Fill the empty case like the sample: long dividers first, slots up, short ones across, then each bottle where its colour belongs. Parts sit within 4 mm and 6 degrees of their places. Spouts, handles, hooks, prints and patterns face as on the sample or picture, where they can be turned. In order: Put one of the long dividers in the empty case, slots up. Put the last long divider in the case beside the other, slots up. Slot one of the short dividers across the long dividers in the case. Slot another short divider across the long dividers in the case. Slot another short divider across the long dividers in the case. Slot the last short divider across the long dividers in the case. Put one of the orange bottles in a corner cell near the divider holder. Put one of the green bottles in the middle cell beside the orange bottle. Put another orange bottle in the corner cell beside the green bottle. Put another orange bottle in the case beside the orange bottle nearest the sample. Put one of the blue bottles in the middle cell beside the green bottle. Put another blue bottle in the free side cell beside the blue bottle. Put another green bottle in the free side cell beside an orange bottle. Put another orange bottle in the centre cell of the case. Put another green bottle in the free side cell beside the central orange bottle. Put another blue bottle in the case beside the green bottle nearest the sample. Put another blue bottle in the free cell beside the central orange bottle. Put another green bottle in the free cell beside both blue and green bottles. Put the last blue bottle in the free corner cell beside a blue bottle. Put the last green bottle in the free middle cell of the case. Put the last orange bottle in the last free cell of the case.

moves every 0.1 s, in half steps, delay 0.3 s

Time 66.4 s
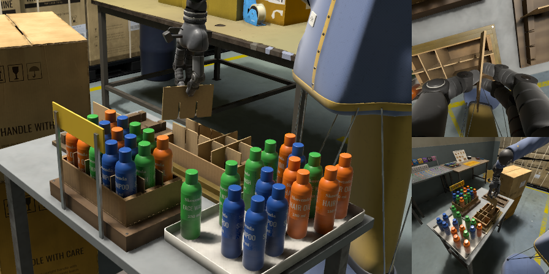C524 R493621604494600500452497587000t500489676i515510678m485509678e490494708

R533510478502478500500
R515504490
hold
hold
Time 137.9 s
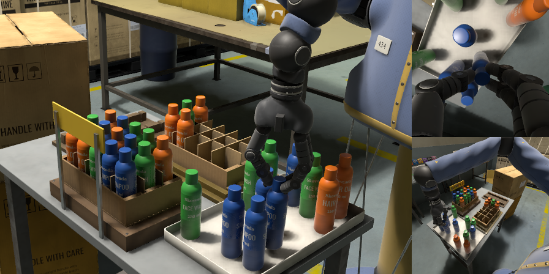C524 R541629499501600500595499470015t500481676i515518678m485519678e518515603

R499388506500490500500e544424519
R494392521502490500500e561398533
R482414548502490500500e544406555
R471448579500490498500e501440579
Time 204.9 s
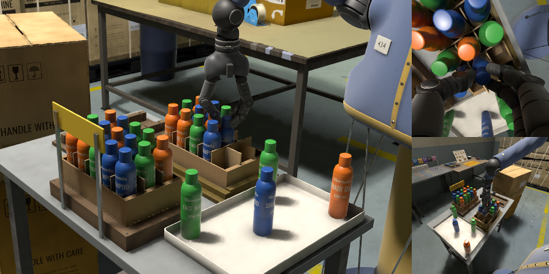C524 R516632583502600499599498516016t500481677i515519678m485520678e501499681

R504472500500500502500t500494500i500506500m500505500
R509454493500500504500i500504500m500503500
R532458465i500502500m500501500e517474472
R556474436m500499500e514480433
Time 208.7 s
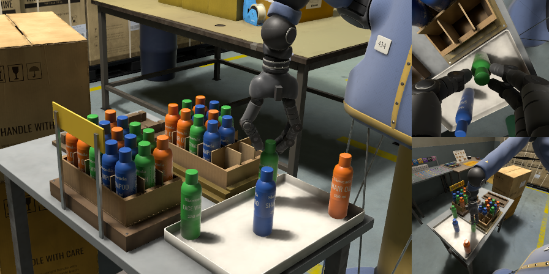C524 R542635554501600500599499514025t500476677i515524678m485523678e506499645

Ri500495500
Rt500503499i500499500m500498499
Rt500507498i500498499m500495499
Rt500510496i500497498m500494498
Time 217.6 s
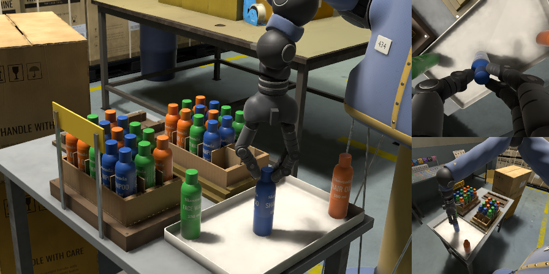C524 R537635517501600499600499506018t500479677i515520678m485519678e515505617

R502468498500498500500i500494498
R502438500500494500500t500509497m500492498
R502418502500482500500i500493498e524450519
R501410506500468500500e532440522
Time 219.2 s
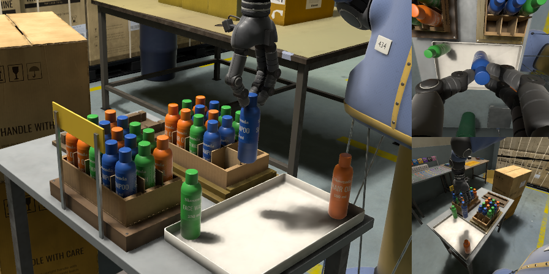C524 R527601540502600500570499572016t500480677i515519678m485518678e523478644

R471500573502468500500e497492560
R477502556502474498500e497496544
R491502529502484498500
R499498508
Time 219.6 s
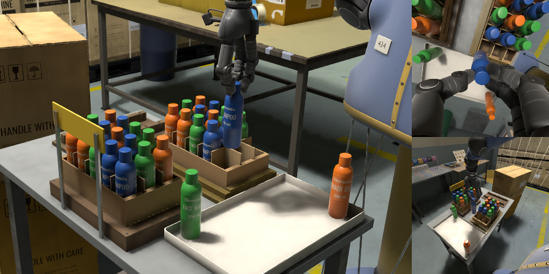C524 R519601559501600500547499588016t500480677i515519678m485518678e522474661

hold
hold
hold
hold
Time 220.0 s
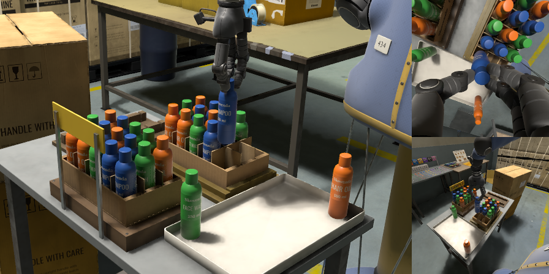C524 R516602564502600501539498592016t500480677i515519678m485518678e522473667

hold
hold
R504496500
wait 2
R502498498
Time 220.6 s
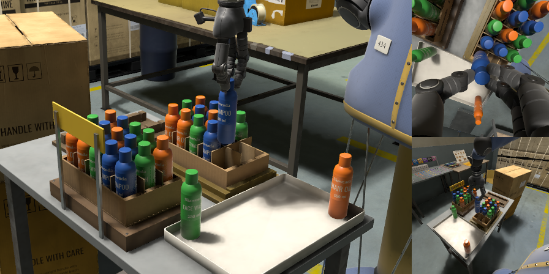C524 R516602564502600501539498592016t500480677i515519678m485518678e522473667

R502508498
R504526498500500502500
R504536500
R502534500
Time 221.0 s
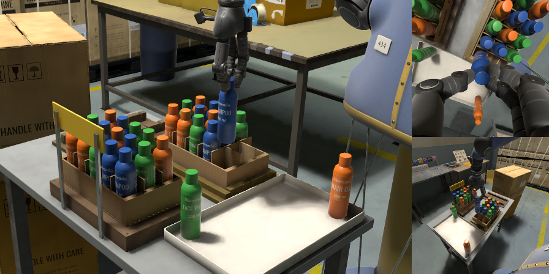C524 R516602564502600501539498592016t500480677i515519678m485518678e522473667

R502536498498500500500
R504542498
R504556500e476530483
R502568500e475534475
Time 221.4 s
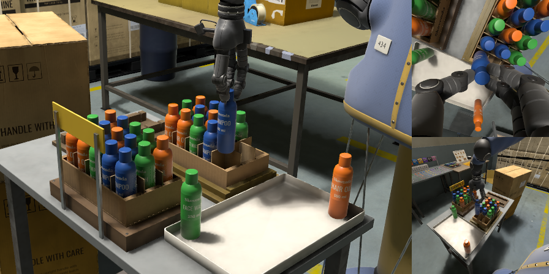C524 R516609564501600501539498592016t500480677i515519678m485518678e519476666

R502572498
R504564498
R504548500
R502530500
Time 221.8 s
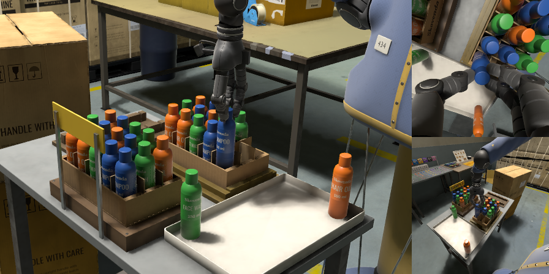C524 R516622564502600501539498592016t500480677i515519678m485518678e515482662

R502514500
R502504498
hold
hold
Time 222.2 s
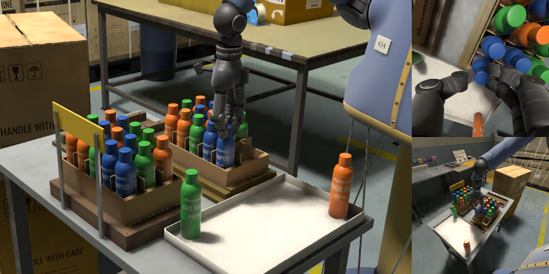C524 R516632564502600501539499592016t500480677i515519678m485518678e510488659

hold
R504498500
R504502500
R502504498
R502496498
hold
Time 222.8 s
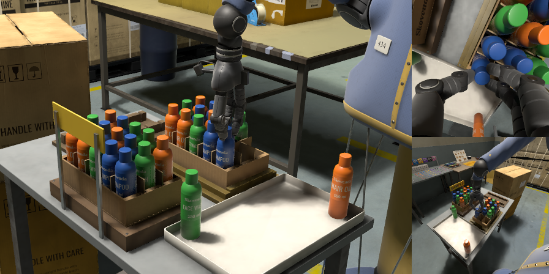C524 R516632564502600500539499592016t500480677i515519678m485518678e509489659

hold
hold
hold
hold
Rt500507497i500495498m500494498
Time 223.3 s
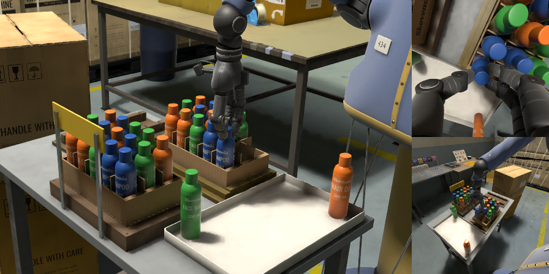C524 R516632564502600500539499592016t500480677i515519678m485518678e509489659

Rt500502499i500498499m500498499
R502494500t500499500i500501500m500501500
Rt500498500i500502500m500502500
Rt500497500i500503500m500503500
R504492498t500496500i500504500m500504500
R504472498t500495500i500505500m500505500
R501454492500498502500i500503500
R490460463t500498500
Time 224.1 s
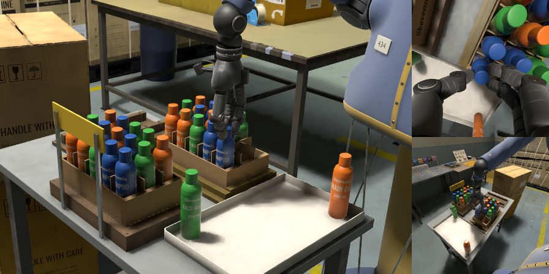C524 R516632564502600500539499592022t500477677i515522678m485521678e509489659

R478478429500498502500
R468492408e509510423
R467496402500498500500e512514417
R469496404
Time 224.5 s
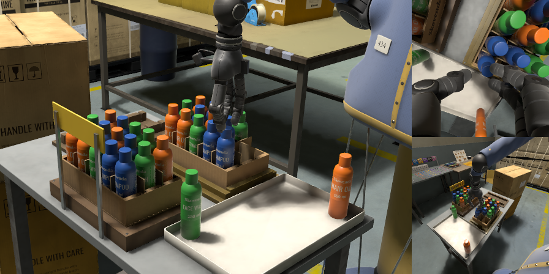C524 R515625560501600500538500592030t500473677i515526678m485525678e512486659

R469496406498498502500
R470498408498498502500
R469500406500496502500
R470500408
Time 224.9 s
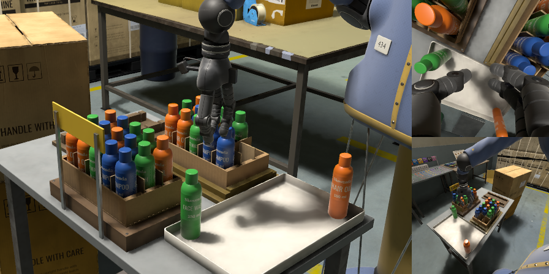C524 R508624539501600501537499593030t500473677i515526678m485525678e515488642

R472502412498498502500e522528418
R478504429e517526436
R486506450e510526451
R493506475e501520472
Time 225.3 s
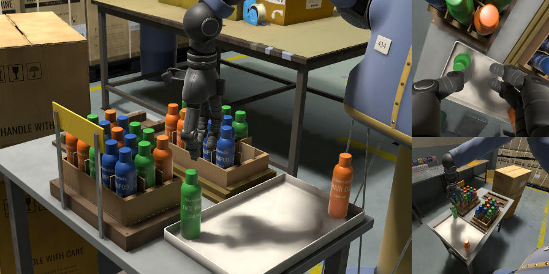C524 R501625520501600501535499594030t500473677i515526678m485525678e518494624

Re497510490
hold
R504496500
hold
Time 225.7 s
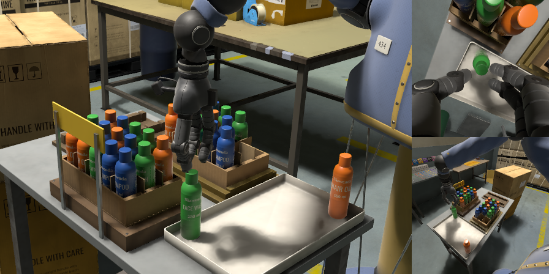C524 R497626510501600500535499594030t500473677i515526678m485525678e522498614

hold
R502518498
R504538500
R504546500
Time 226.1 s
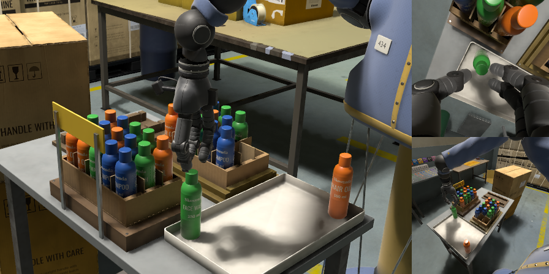C524 R498626510501600500535500594030t500473677i515526678m485525678e521498614

R502540500
R502522498
hold
hold
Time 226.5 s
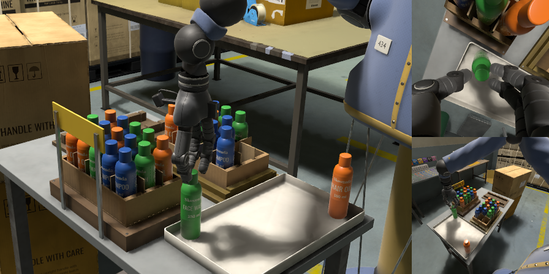C524 R498634511501600500535500594030t500473677i515526678m485525678e519501613

hold
Rt500505500i500496500m500495500
hold
Rt500505500i500496500m500494500
